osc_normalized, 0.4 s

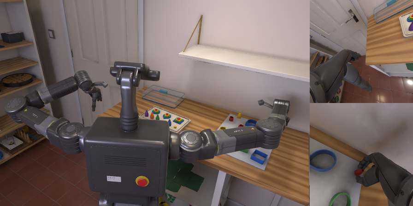R 466 -757 34, 0 0 -100, 77 -64 0, 24, tips 15 27 124, 24 65 125, 6 66 125, -10 41 66, -21 39 59. L 446 270 136, 0 0 -100, -100 0 0, 96, tips 15 12 123, 21 -106 124, 4 -106 125, -13 -107 122, -28 -104 102. Base. Camera -617 -131 758, 87 5 -49, 8 -100 2

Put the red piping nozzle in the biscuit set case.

[0.000, 0.002, -0.036, 0.000, 0.000, 0.000, 0.66, 0.006, 0.017, -0.005, -0.005, -0.009, -0.005, -0.001, -0.007, -0.006, 0.000, 0.000, 0.000, 0.000, 0.000, 0.000, 0.000, 0.000, 0.000, 0.000, 0.000, 0.000, -1.00, 0.000, 0.000, 0.000, 0.000, 0.000, 0.000, 0.000, 0.000, 0.000, 0.000, 0.000, 0.000, 0.000, 0.000, 0.000, 0.000, 0.000, 0.000]
